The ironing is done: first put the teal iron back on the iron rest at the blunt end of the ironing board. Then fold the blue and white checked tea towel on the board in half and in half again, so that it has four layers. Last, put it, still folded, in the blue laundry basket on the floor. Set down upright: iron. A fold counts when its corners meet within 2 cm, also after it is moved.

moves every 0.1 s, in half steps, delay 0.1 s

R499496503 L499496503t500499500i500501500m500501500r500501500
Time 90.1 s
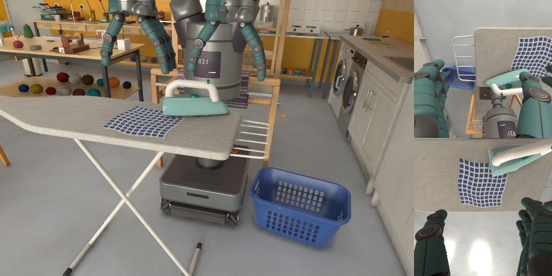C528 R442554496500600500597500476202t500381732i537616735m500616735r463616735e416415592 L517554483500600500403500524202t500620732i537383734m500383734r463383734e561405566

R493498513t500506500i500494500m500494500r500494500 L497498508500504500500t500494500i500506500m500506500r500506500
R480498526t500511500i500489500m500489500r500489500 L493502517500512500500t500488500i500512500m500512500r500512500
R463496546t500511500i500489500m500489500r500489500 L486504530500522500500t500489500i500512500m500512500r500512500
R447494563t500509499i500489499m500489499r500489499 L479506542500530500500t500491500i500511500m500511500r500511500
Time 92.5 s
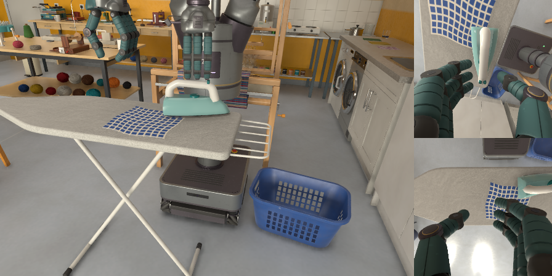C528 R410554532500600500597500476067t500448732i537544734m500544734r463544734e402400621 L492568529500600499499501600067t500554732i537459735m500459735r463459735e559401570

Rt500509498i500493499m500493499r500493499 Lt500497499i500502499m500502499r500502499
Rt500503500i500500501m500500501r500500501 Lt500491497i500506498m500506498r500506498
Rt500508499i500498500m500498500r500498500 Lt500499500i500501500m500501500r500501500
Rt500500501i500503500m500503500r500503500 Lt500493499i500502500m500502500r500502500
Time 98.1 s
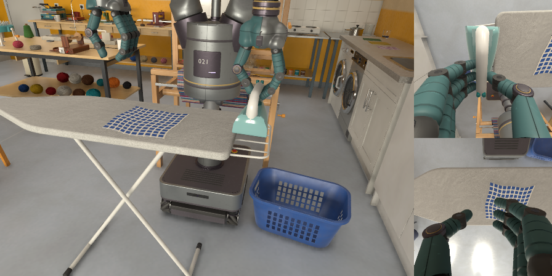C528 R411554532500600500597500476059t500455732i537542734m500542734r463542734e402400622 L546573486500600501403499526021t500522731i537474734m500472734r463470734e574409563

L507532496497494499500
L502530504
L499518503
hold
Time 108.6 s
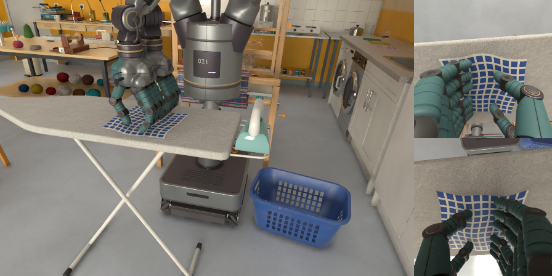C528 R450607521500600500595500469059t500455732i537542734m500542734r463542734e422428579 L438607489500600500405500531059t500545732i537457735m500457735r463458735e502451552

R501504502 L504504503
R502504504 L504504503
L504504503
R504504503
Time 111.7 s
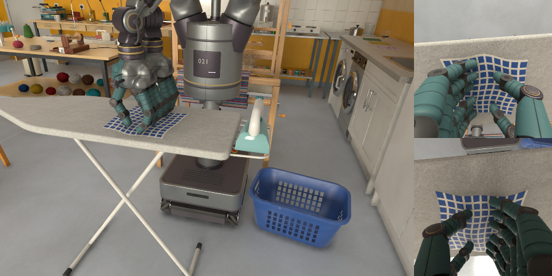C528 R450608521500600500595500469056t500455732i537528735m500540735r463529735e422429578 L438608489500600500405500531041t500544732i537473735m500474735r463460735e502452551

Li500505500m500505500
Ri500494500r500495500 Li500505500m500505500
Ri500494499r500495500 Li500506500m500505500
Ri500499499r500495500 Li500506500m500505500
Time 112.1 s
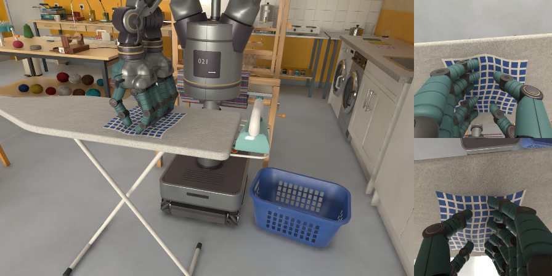C528 R450608521500600500595500469056t500455732i537524735m500540734r463523734e422429578 L438608489500600500405500531036t500544732i537477735m500480735r463460735e502452551

Rr500495500 Li500506499m500505500
Ri500502500r500495500 L501504502501500502500i500502499m500505500
Rr500499500 L501504502m500506500
Rt500509498i500496499m500495499r500495498 Lt500499500i500501500m500501500
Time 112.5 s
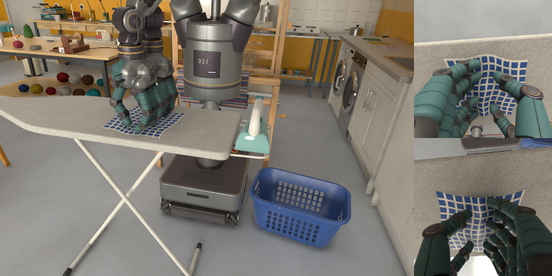C528 R450608521499600500595500469057t500455732i537522734m500541734r463520735e422429578 L438608489499600500405499531031t500544732i537482735m500485735r463461735e502452551

Rt500519495i500491497m500490498r500491496 Lt500490498i500506499m500505498r500505499
Rt500526492i500487496m500487497r500487495 Lt500480495i500511497m500510496r500510498
Rt500522493i500489496m500489497r500488496 Lt500474492i500514495m500514495r500513497
R502500504t500515496i500491498m500490498r500490498 L500502504t500478493i500512495m500512495r500512497
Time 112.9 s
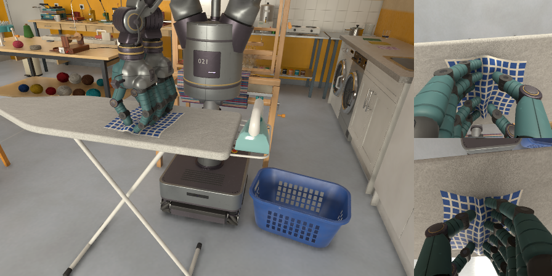C528 R450609521500600500595500469028t500474726i537512731m500531732r463510731e422430578 L438608489500600501405499531013t500532729i537489733m500491733r463467733e502453551

R502500504t500509498i500492499m500492499r500492499 Lt500485495i500510497m500510497r500510498
R502500504t500507499i500493499m500493499r500493499 L502500504t500489497i500507499m500510498r500507499
R501500502t500506499i500493499m500494499r500494499 L501500502t500489497r500506500
R501502502t500506499i500494499m500495500r500494499 L501502502t500488496i500505499m500513496
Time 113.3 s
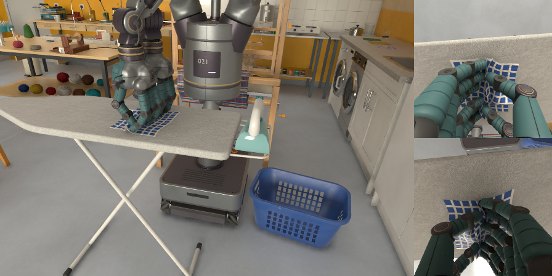C528 R450609521500600500595500469006t500486724i537503730m500520730r463501729e422430578 L438609489499600500405499531000t500523727i537499730m500494732r463479731e502453551

R501502502t500506499i500494499m500495500r500494499 L501504502t500487496i500506499m500513496r500504500
R501502502m500496500r500493499 Lt500486495
R499504503t500506499i500495500m500495500r500493499 Li500506498m500514495r500503499
Rt500507498 L501506502t500485494i500506497m500514495r500503499
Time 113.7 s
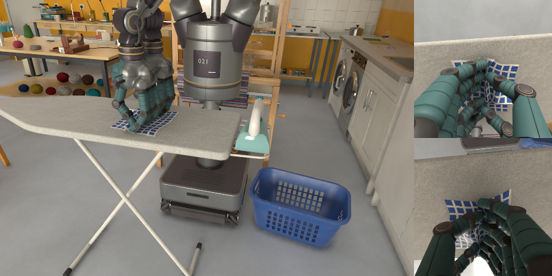C528 R450609521500600500595500469002t500487725i537498729m500517731r463499731e422430578 L438609489499600500405499531000t500523728i537501731m500494733r463483731e502453551

Rt500508498i500496500m500494499
Rt500509497i500496499m500493498 Li500506498r500501500
hold
Rt500510496m500492498
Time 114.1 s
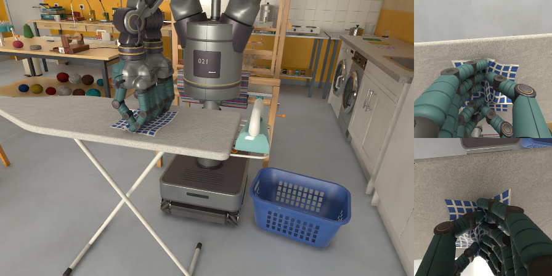C528 R450609521500600500595500470001t500488726i537495730m500517732r463499731e422430578 L438609489499600500405499531000t500523728i537501731m500494733r463486730e502453551

Rr500493497 Lt500484494
R500504504 L501504502i500506497r500501500
R500502504 L501500502
R499500503 L501498502
R502498504 L501498502
R502498504 L501496502t500484494r500501500
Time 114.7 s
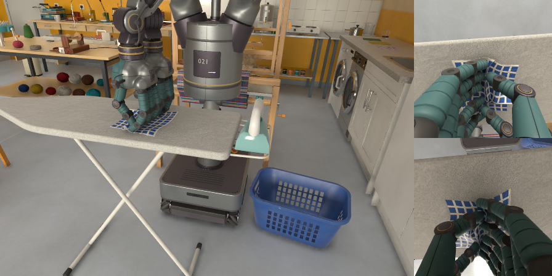C528 R450609521500600500595500469001t500488726i537494729m500518732r463499732e422430578 L438608489499600500405499531000t500522728i537502731m500494734r463486730e502452551

R502496504
L501496502
L501496502r500501500
Rt500510496m500491497 Lt500484493
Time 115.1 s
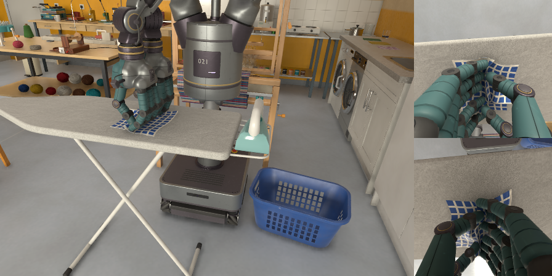C528 R450608521500600500595500469001t500488726i537494729m500517732r463498731e422429578 L438608489499600501405499531000t500522729i537503731m500493734r463487730e502452551

hold
hold
hold
R501486502 L503486501
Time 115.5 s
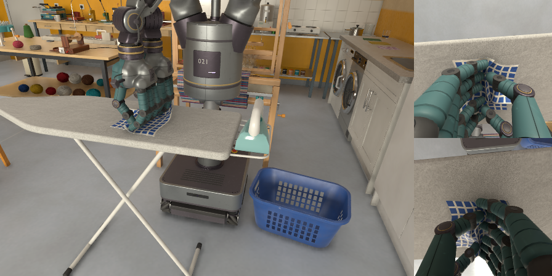C528 R450608521500600500595500469001t500488726i537493729m500517733r463498732e422429578 L438608489499600501405499531000t500521729i537503731m500493735r463488730e502452551

R501474502 L503474501
R503466501 L503466501499500498500
R504466503 L503464501
R503458501 L502458499
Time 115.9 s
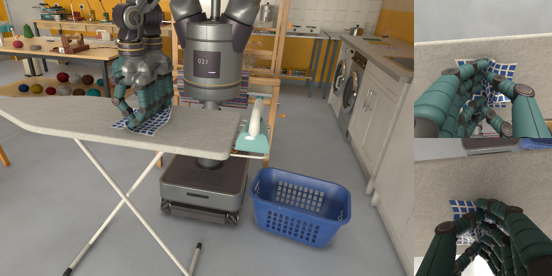C528 R450604521500600500595500469001t500489726i537493729m500518733r463498731e421426581 L438604490500600500405500531000t500521729i537503731m500493735r463488730e502448553

R501448502502500499500 L501448497
R501434502 L502434499
R501424502 L501424502
R501420506 L500420504
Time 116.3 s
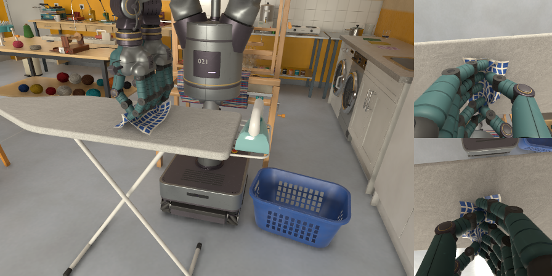C528 R450593521500600500595500470001t500489726i537493729m500518733r463498731e419419587 L438594490500600500405500531000t500521729i537503731m500493735r463488730e504441555

R500424513t500510496 L497422508
R486442530 L490436525
R475462547502498499500m500490497 L481454541500498500500e495476516
R467482562t500510495 L473476557499496498500e486482521
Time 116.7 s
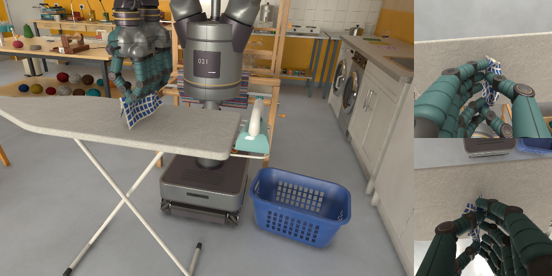C528 R449581523500600500595500470001t500489726i537493729m500518733r463498732e418412594 L437582492500600500405500531000t500521729i537503731m500493735r463488730e505434558

R467492567500496500500 L469490563499496498500e479488520
R468498568m500489496 L469496566500496500500e473492521
R467500567503498501500 L469496563
R467500567503498501500 L471496562500496500500
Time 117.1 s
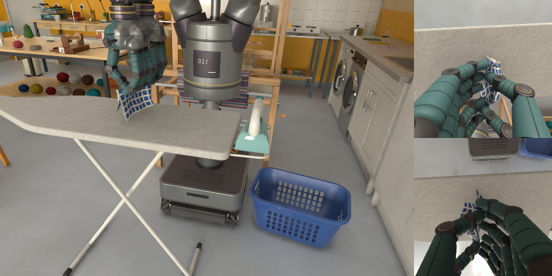C528 R442579536501600499596499472001t500489727i537493729m500518733r463498732e413406602 L431579504500600499404500528000t500521729i537503731m500493735r463488730e502429563

R467498567503496501500 L469498563500496500500
R465498568 L470498565502496499500
R467498567503498501500 L469498563503496501500
R473498557503498501500 L476498553
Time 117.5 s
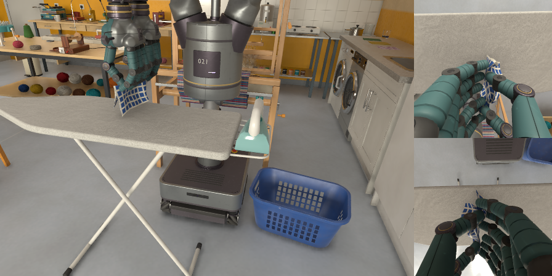C528 R435579548501600500597499474001t500489727i537493729m500518733r463498732e410402610 L424580516500600499403501526000t500521729i537503731m500493735r463488730e497425570

R480498544503498501500 L483496540500498500500
R490498525 L493496522
L497496508
hold
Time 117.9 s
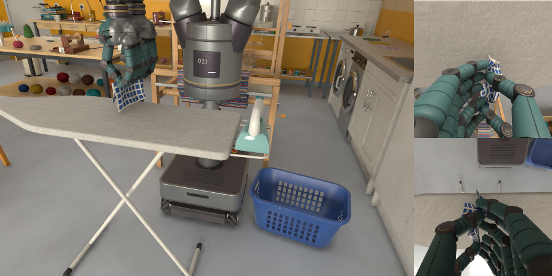C528 R430580557501600500597499476001t500489727i537493729m500518733r463498732e408400616 L420580525501600500403501524000t500521729i537503731m500493735r463488730e494424574

L504496498501500502500
hold
R503496505
hold
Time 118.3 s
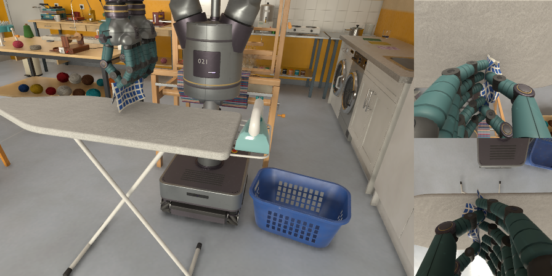C528 R430580557500600501597500476001t500489727i537493729m500518733r463498732e408400615 L420580525500600500403500524000t500521729i537503731m500493735r463488730e494424574

hold
hold
hold
L502496499
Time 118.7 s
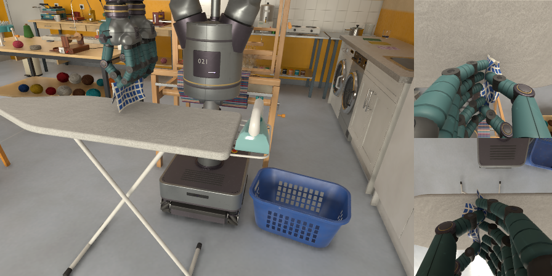C528 R430580557500600501597500476001t500489727i537493729m500518733r463498732e408400616 L420580525500600500403500524000t500521729i537503731m500493735r463488730e494424574

hold
hold
L504496498
hold
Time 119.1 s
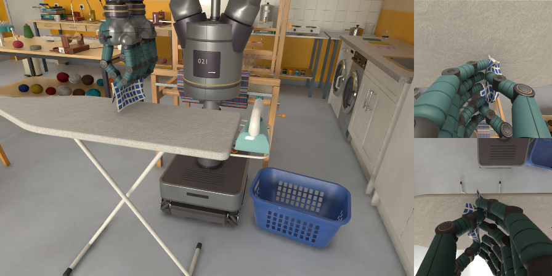C528 R430580557500600501597500476001t500489727i537493729m500518733r463498732e408400616 L420580525500600500403500524000t500521729i537503731m500493735r463488730e494424574

hold
hold
Lt500486498i500493500m500503497r500487504
Lt500485497
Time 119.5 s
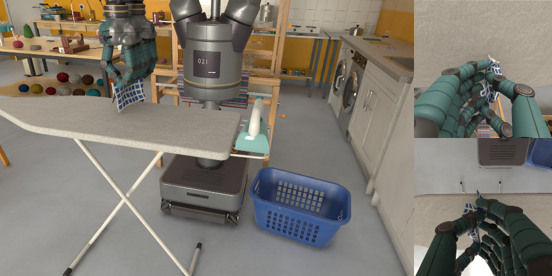C528 R430580557500600501597500476001t500489727i537493729m500518733r463498732e408400616 L420580525500600500403500524000t500521729i537503731m500493735r463488730e494424574

Lt500484497i500493500r500488504
Lt500484495i500493500m500508496r500493501
Li500492500m500510495
Li500491501r500498500
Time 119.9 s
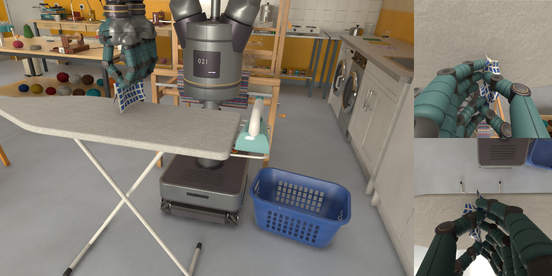C528 R430580557500600501597500476001t500489727i537493729m500518733r463498732e408400616 L420580525500600500403500524000t500514730i537492731m500486736r463473734e494424574

Li500490502
Li500489502m500513494
Li500489502
Li500490502
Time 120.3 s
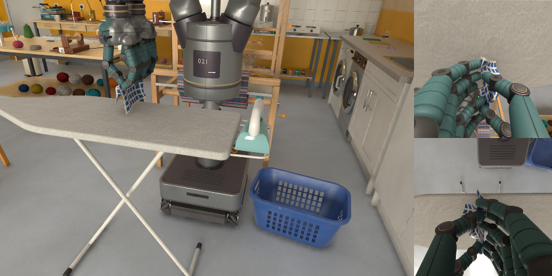C528 R430580557500600501597500476001t500489727i537493729m500518733r463498732e408400616 L420580525500600500403500524000t500513730i537481733m500485735r463472734e494424574

Li500494501m500514494
hold
hold
Rt500501503i500508501m500490498r500508501
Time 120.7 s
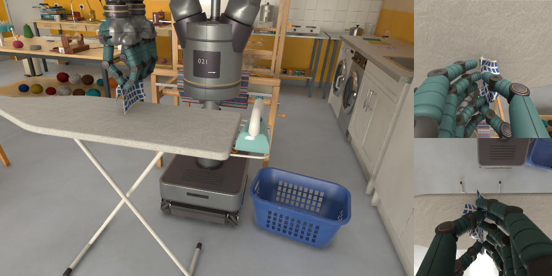C528 R430580557500600501597500476001t500489727i537493729m500518733r463498732e408400616 L420580525500600500403500524000t500513730i537472735m500485735r463472734e494424574

Rt500509498i500507500m500486494r500507500
Ri500507500m500486494r500507500
R503496501i500507500m500486494r500507499
Ri500509501r500507499
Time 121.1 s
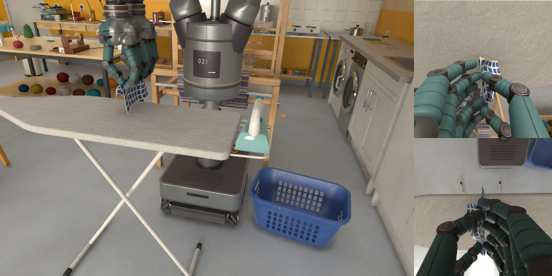C528 R430580558500600501597500476000t500490728i537500729m500518734r463507732e408400616 L420580525500600500403500524000t500513730i537472735m500485735r463472734e494424573

Ri500510502r500508500
Ri500511503r500510502
Ri500511503r500511502
Ri500511503r500511502
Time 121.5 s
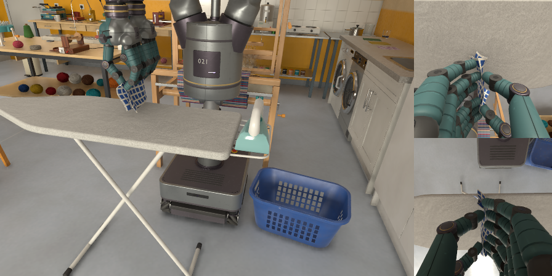C528 R430580558500600501597500476000t500490728i537511731m500518734r463516732e408400616 L420580525500600500403500524000t500513730i537472735m500484735r463472734e494424573

Ri500511502r500509501
Ri500511502
hold
hold
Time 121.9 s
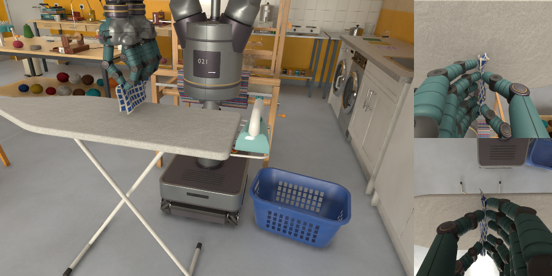C528 R430580558500600501597500476000t500490728i537524734m500518734r463528734e408400615 L420580525500600500403500524000t500513730i537472735m500484735r463472734e494424574

Rm500486494
hold
hold
hold
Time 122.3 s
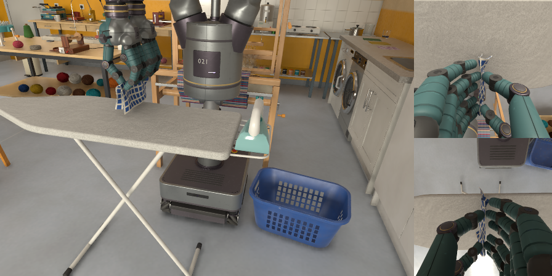C528 R430580558500600501597500476000t500490728i537528735m500518734r463528734e408400615 L420580525500600500403500524000t500513730i537472735m500484735r463472734e494424574

hold
hold
hold
hold
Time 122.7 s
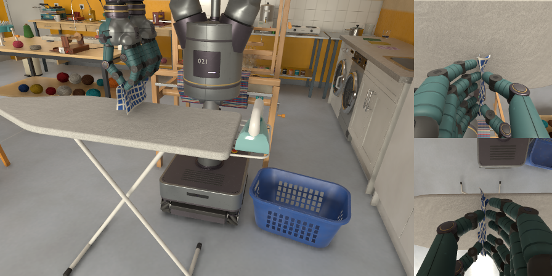C528 R430580558500600501597500476000t500490728i537528735m500518734r463528734e408400615 L420580525500600500403500524000t500513730i537472735m500484735r463472734e494424574

hold
hold
hold
hold
